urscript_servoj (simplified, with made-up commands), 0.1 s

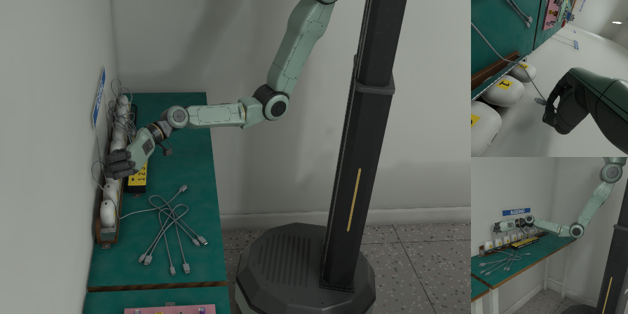R joints -37 16 84 40 -29 -117, 638 482 167, 90 29 -31, -30 95 4, 0, tips 22 46 129, 25 63 131, 8 54 76, -13 52 68. Torso joints 695. Base. Camera 91 1732 1114, 11 -82 -56, -99 -16 4
servoj([-0.6497, 0.2844, 1.4590, 0.6956, -0.5135, -2.0480])
rq_move(255)
set_thumb([0.022, 0.046, 0.129])
set_index([0.025, 0.063, 0.131])
set_middle([0.008, 0.054, 0.076])
set_ring([-0.013, 0.052, 0.068])
set_torso([0.695])
set_base([0.000, 0.000, 0.0000])

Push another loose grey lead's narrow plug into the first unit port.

servoj([-0.6502, 0.2648, 1.4289, 0.7349, -0.4503, -2.1046])
set_thumb([0.023, 0.055, 0.124])
set_index([0.026, 0.055, 0.126])
set_base([0.000, 0.000, 0.0001])
